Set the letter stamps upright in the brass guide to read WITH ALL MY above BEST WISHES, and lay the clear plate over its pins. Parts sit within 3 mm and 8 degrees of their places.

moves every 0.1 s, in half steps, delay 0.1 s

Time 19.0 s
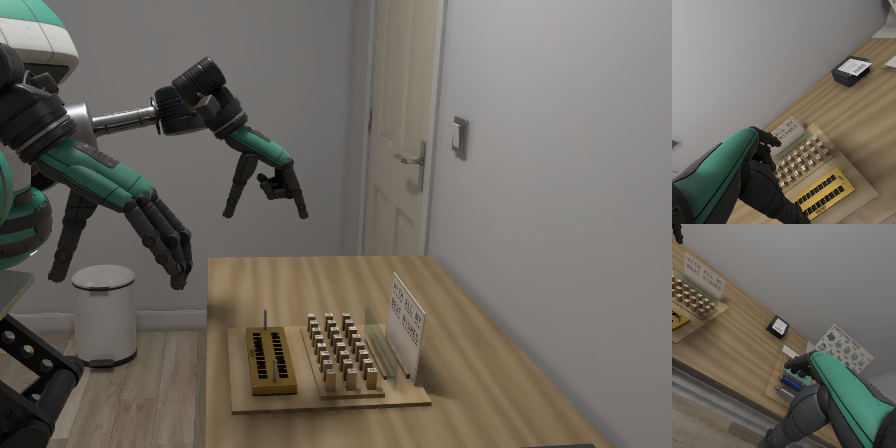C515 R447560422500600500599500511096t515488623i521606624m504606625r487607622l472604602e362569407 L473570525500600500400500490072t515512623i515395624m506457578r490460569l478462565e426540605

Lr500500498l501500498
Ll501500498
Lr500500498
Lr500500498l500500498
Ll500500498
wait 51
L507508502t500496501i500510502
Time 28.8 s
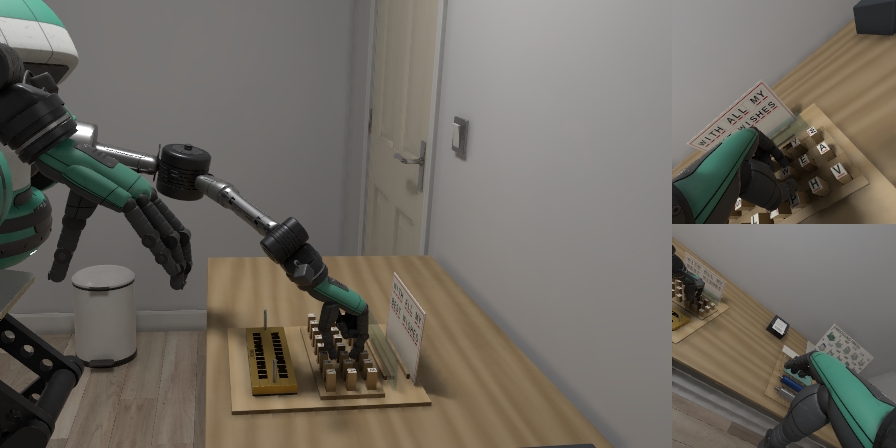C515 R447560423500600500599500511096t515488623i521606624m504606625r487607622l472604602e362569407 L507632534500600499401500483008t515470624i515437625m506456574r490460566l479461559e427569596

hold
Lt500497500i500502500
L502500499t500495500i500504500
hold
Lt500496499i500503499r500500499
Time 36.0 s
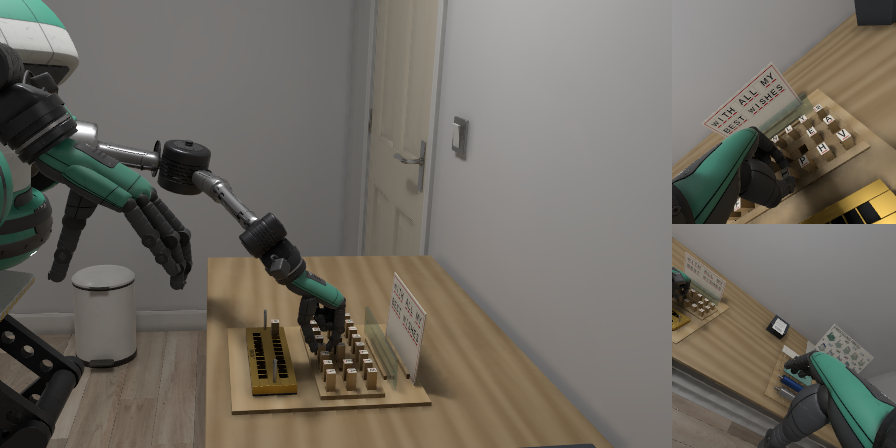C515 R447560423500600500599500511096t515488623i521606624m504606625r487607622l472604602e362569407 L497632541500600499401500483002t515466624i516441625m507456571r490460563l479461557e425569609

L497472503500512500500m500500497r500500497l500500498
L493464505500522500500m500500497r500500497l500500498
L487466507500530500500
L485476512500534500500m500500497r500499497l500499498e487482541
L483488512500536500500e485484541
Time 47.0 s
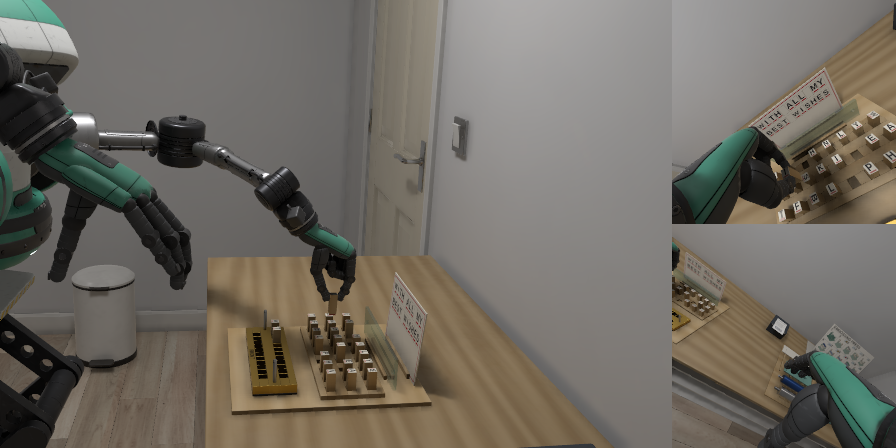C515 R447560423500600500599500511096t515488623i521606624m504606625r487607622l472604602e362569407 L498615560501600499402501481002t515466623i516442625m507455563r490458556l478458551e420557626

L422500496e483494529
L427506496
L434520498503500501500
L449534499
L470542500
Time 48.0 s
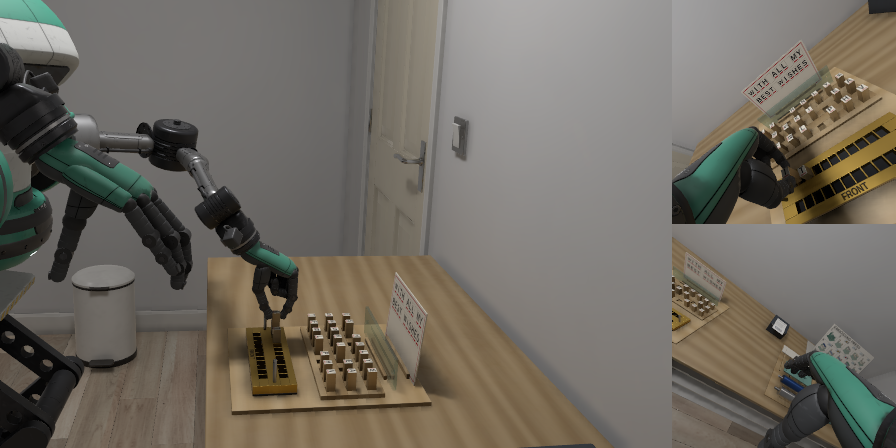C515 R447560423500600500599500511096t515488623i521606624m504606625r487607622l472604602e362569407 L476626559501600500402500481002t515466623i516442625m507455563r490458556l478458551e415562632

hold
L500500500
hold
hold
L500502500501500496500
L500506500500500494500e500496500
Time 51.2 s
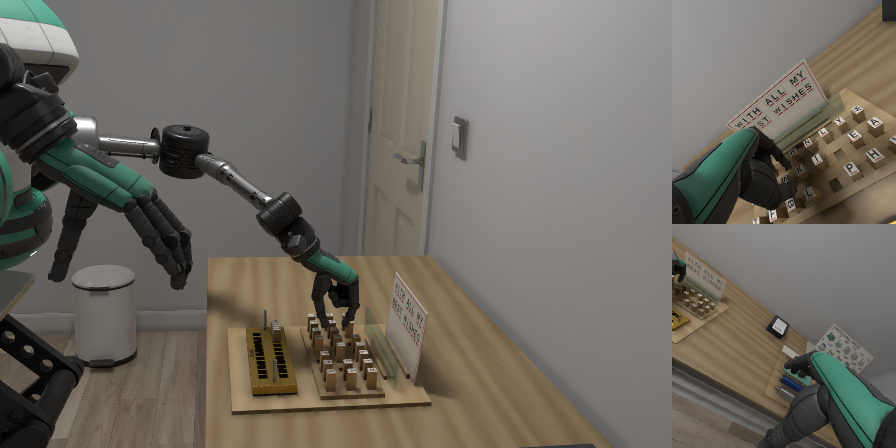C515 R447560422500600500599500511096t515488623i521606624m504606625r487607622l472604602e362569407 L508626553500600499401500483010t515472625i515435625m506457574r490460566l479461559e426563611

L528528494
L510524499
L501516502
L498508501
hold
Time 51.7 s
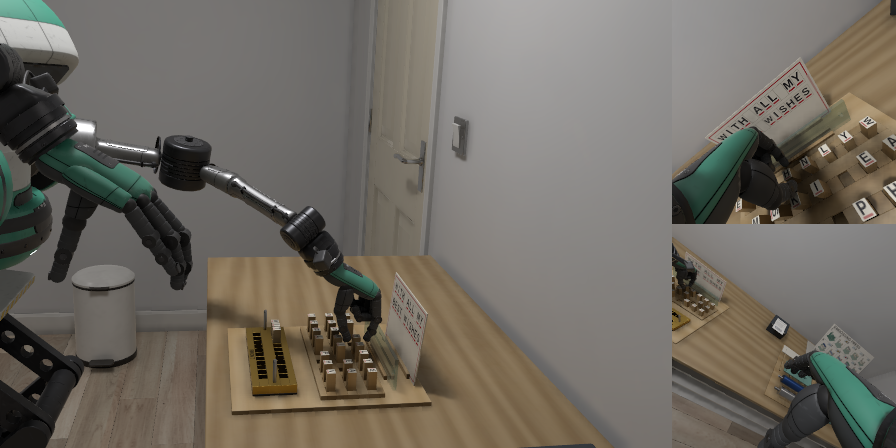C515 R447560423500600500599500511096t515488623i521606624m504606625r487607622l472604602e362569407 L513632552500600499401500483010t515472625i515435625m506457574r490460566l479461559e426567606

L500502500
hold
hold
Lt500496500i500503500
Lt500494500i500505500
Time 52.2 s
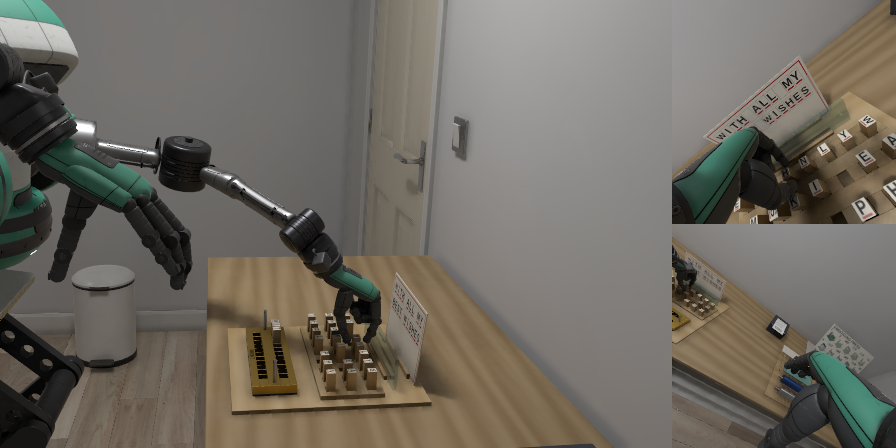C515 R447560422500600500599500511096t515488623i521606624m504606625r487607622l472604602e362569407 L513633552500600499401500483010t515471625i515435626m506457574r490460566l479461559e426567606

Li500505500
Lt500496499i500504499
L498496501t501492498i501508498m500500498r500500498l500500499
L498486501t501488496i502511496m500500497r500500497l501500497
L498470501t501488496
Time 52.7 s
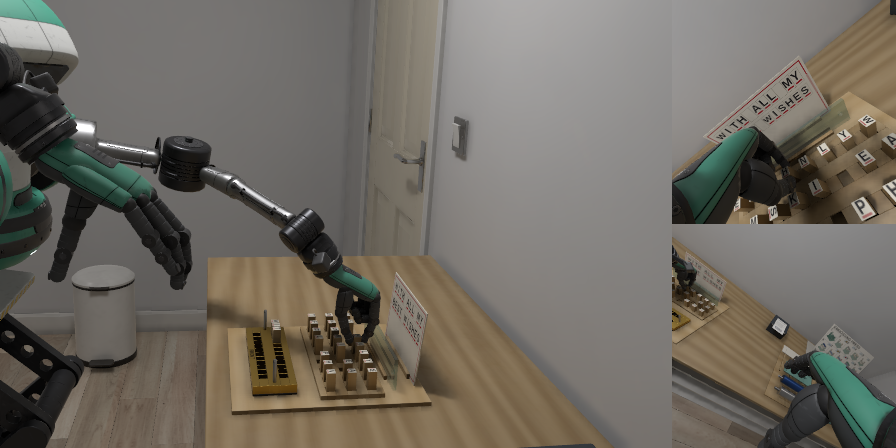C515 R447560422500600500599500511096t515488623i521606624m504606625r487607622l472604602e362569407 L513632552500600499401500483002t515466624i516441625m506457573r490460565l479461559e426566606

L485446499i502511496m500500497r500500497l501499497
L465426497m500500497r500500497e494460538
L437432497m500500497l500500498e488458551
L415450498500498500500m500500497r500500497l500500498e483470555
L404472498e480482552
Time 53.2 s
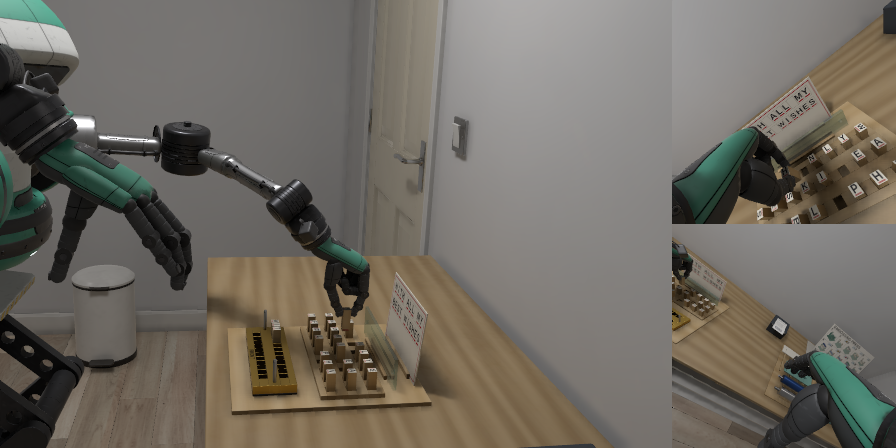C515 R447560422499600500599501511096t515488623i521606624m504606625r487607622l472604602e362569407 L503617552501600499402501483001t515465624i516441625m506456568r490460561l479460555e424558617

L401492497m500500497r500499497l500499498e481492543
L408512497501498502500e482502534
L420528496m500500497r500499498l500499498e487510524
L446540498
L472546499501500502500
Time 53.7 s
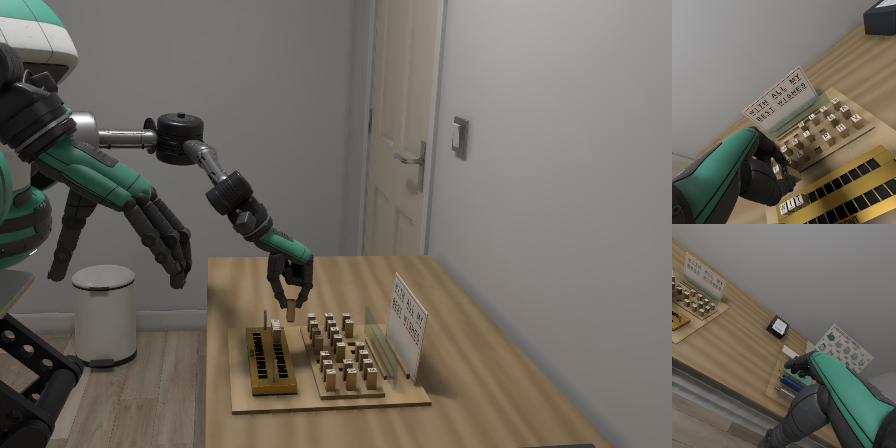C515 R447560423500600500599500511096t515488623i521606624m504606625r487607622l472604602e362569407 L480619551502600499402502481001t515465624i516441625m506456564r490459557l478459552e420559626

L489536500m500499499r500499499l500499499
L496526499
L500516500
L500510500r499499499
hold
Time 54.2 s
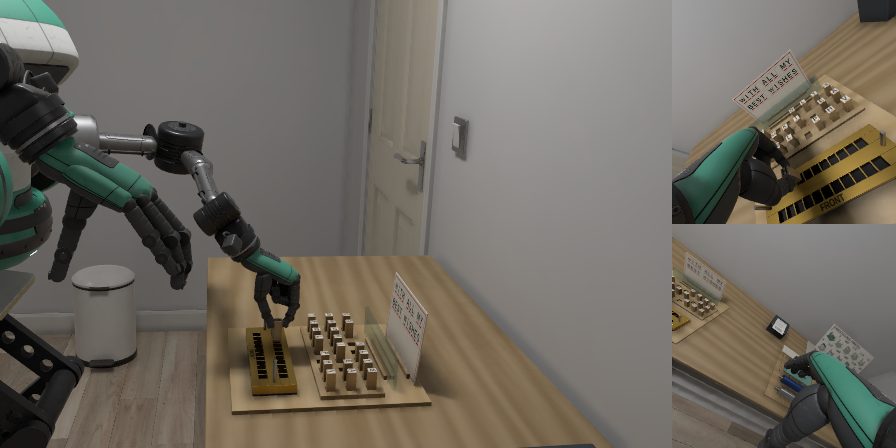C515 R447560423500600500599500511096t515488623i521606624m504606625r487607622l472604602e362569407 L478627551501600499402501481002t515465624i516441625m506455563r490458556l478458551e419562625

hold
hold
L497504499503500497500
L497510499504500494500
L497510499504500494500
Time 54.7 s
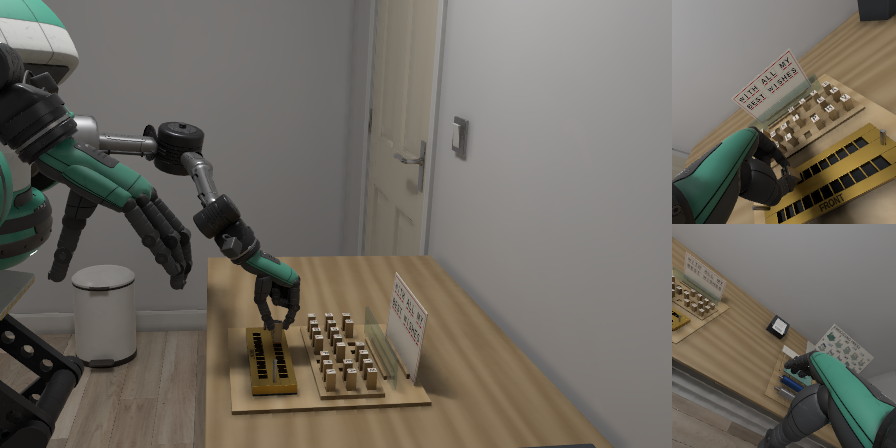C515 R447560423500600500599500511096t515488623i521606624m504606625r487607622l472604602e362569407 L477628551503600500402503481002t515465624i516441625m506455563r489457556l478458550e420563625

L498508501
L500508500500500500500
L501510502
hold
L500504500
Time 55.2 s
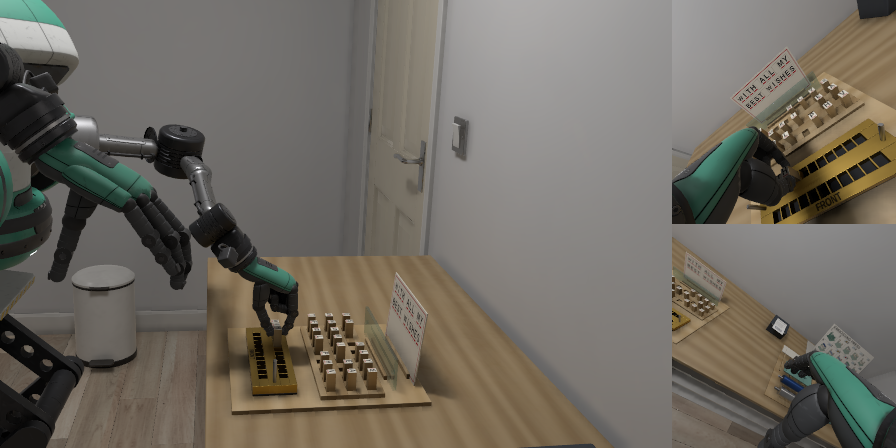C515 R447560423500600500599500511096t515488623i521606624m504606625r487607622l472604602e362569407 L477630551504600502402505481002t515465624i516441625m506455563r489457556l478458550e420564624

hold
hold
hold
L500504500t501494499i501505499
L500508500t501500500i500501500
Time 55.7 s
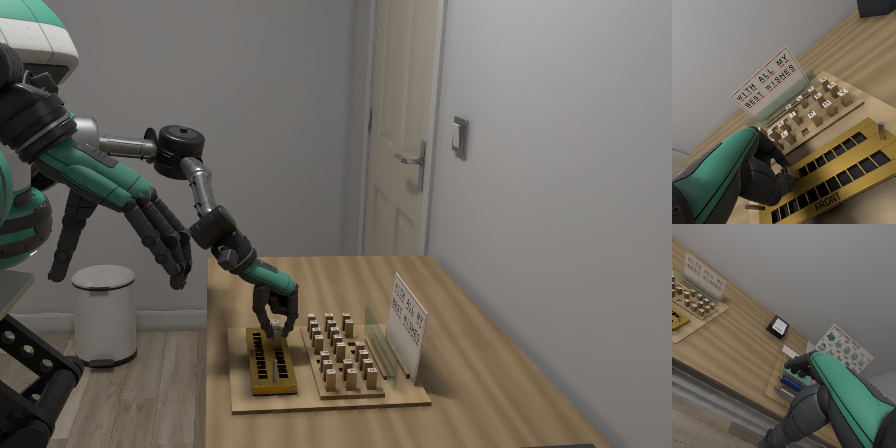C515 R447560423500600500599500511096t515488623i521606624m504606625r487607622l472604602e362569407 L477631551504600502402505481002t515465624i516441625m506455563r489457556l478458550e420565624

L498508501t500501500i500499500
L500504500t500502500i500499500
Lt500502500i500498500
L500496500
L498490501t500502500m500500501r500500501e501488502
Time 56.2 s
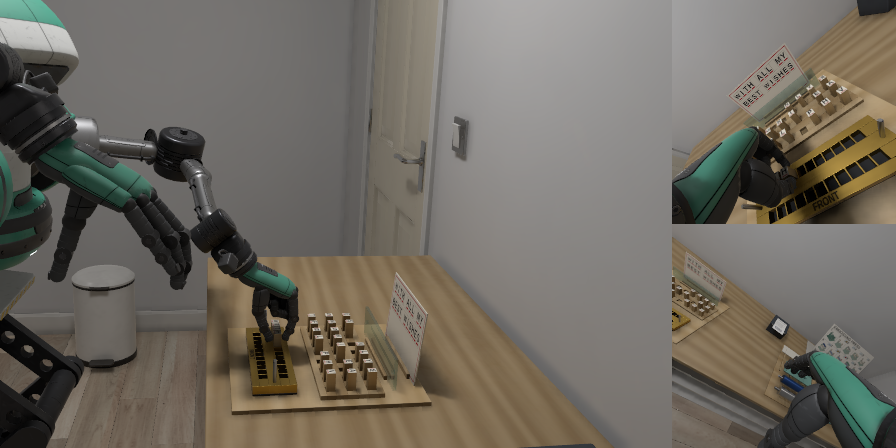C515 R447560423500600500599500511096t515488623i521606624m504606625r487607622l472604602e362569407 L477632551504600502402504481006t515468624i516438626m506455563r489457556l478458550e420565624

L500480500i499499500m500499504r501503503l500501501
L503470497i499499500m500501504r500502506l501502505
L509464490t500501500m500501507r500501504l501503505
L525476474m500501504r500500506l501501506
L544492455499500503500m500499504
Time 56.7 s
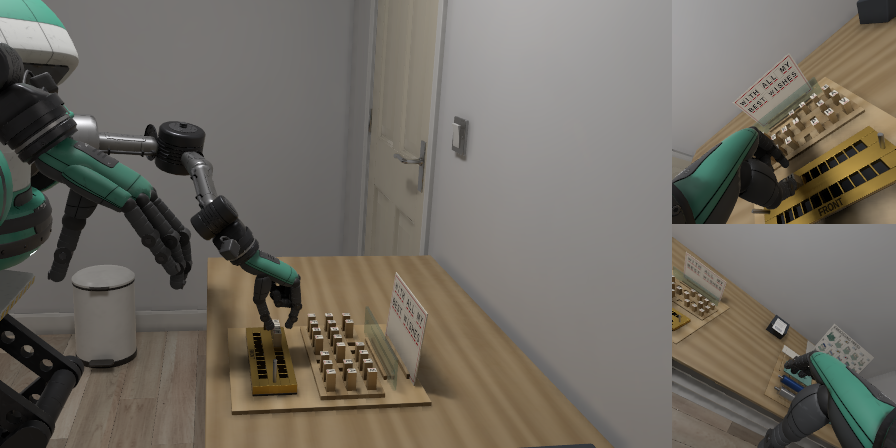C515 R447560423500600500599500511096t515488623i521606624m504606625r487607622l472604602e362569407 L480625548504600502402505481008t515470624i515437626m506456570r490460562l479461556e421562622

L559498439499502503500m500500502r500500504l500499503e529500431
L565498432499502503500m500500502l500500502e528500418
L568498429498502501500m500500502e524506411
L568498427498502501500m500500502e517508405
L568498427498502501500m500500502e509508399
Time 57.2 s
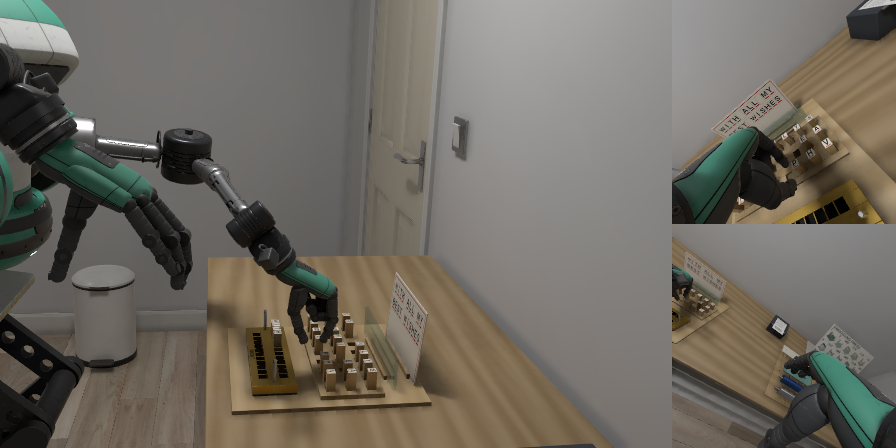C515 R447560423500600500599500511096t515488623i521606624m504606625r487607622l472604602e362569407 L497625530501600500402501483008t515470624i515437626m506456573r490460566l478461559e428563599

L565500431e500518396
L553512445e493528407
L535526462497500499500
L519530481
L507526495
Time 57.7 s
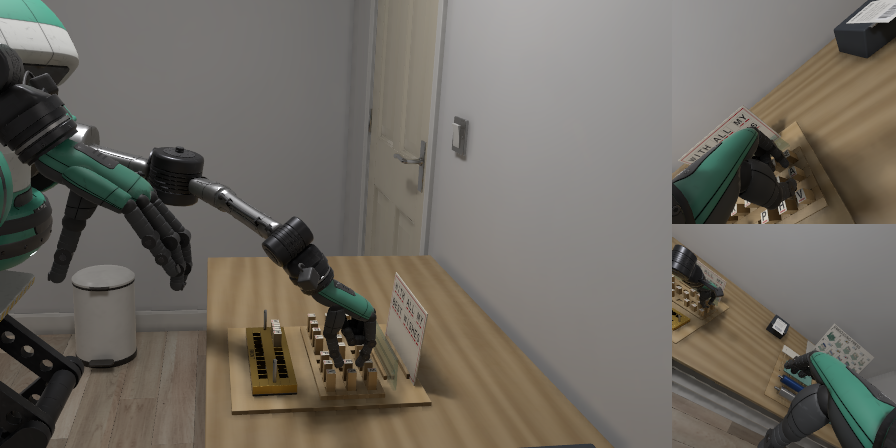C515 R447560422500600500599500511096t515488623i521606624m504606625r487607622l472604602e362569407 L509630517500600499401499483008t515470624i515437626m506456574r490460566l478461559e427568577

L503518501
L500510500
L500504500
hold
hold
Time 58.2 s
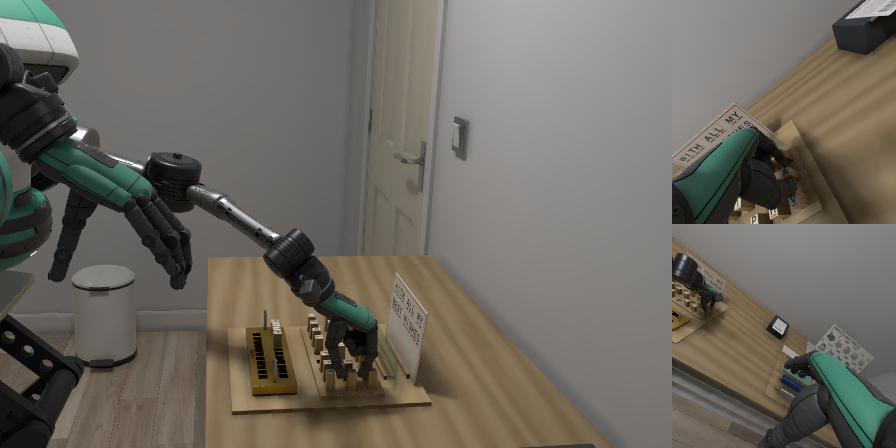C515 R447560422500600500599500511096t515488623i521606624m504606625r487607622l472604602e362569407 L510632517500600499401500483008t515470624i515437626m506456574r490460566l478461559e427570576

hold
Lt500497500i500503500
Lt500495499i500505499m500500499
Lt500498500i500503500m500500501
Lt500499500i500502500m500500501
Lt500495498i501506498m500500499r500500499l501500499
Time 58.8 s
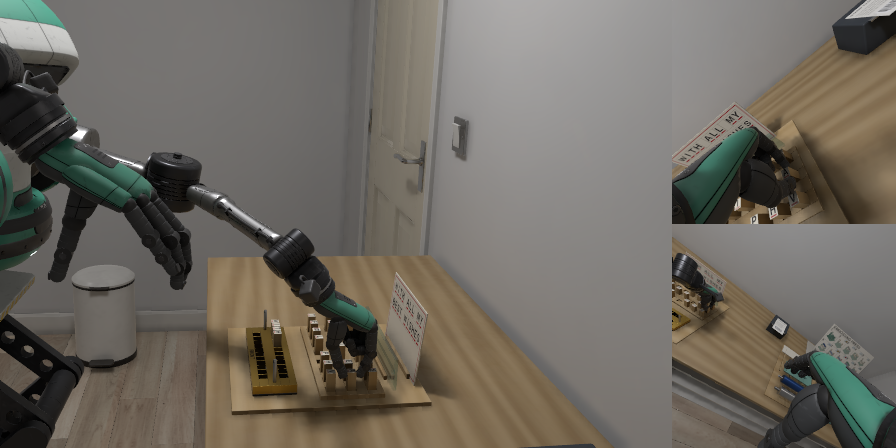C515 R447560422500600500599500511096t515488623i521606624m504606625r487607622l472604602e362569407 L510632517501600499401500483004t515467624i515440626m506456574r490460566l478461559e427570576

Lt501490497i502510497m500500497r500500497l501500497
L500494500t501489497i502510497
L500484500m500500497r500500497l501500497
L496470501m500500497r500500497l500500498
L493454505i501510496m500500497l500500498
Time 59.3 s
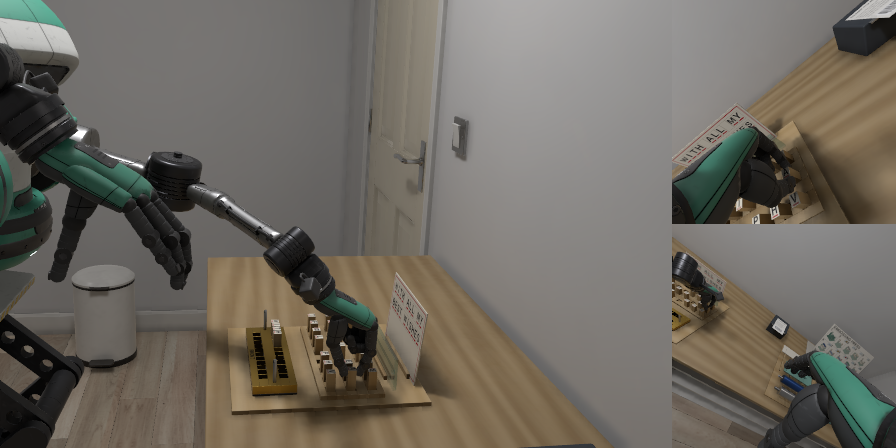C515 R447560422500600500599500511096t515488623i521606624m504606625r487607622l472604602e362569407 L509630517501600499401500483002t515465624i516441625m506456571r490460562l479461556e427568577

L482450515m500500497r500500497l500500498
L462456530
L445474547m500500497r500499497l500499498
L433488557502498499500e498488596
L426502562m500500497r500499498l500499498
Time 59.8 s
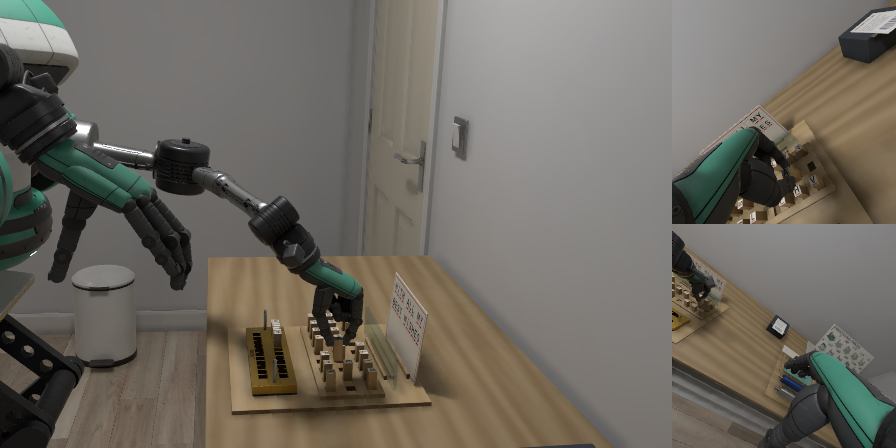C515 R447560422500600500599500511096t515488623i521606624m504606625r487607622l472604602e362569407 L500620525502600499402502483002t515466624i516441625m507456566r490459558l479460553e428564597

L425514563
L428522559501498502500m500499497r500499499l500499499
L432528554
L449526541
L470520523r499499499e490502525
